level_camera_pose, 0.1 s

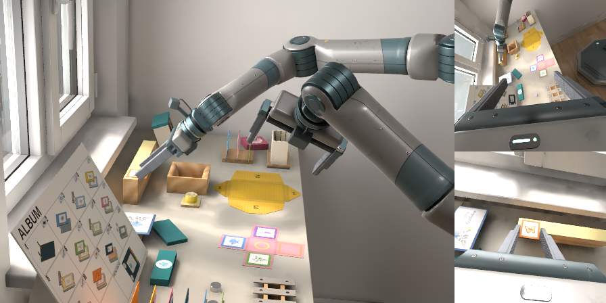R -186 695 1642, -71 70 4, 6 0 100, 53. L 136 446 1177, -15 68 72, 92 36 -15, 128. Base. Camera 784, 2 36 93, 100 -6 0
R453674660429570504506500600053 L534611544485568572592536485128 B500500500

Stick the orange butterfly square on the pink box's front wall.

R454674660430571504506500600049 L534611544485568572592537485128
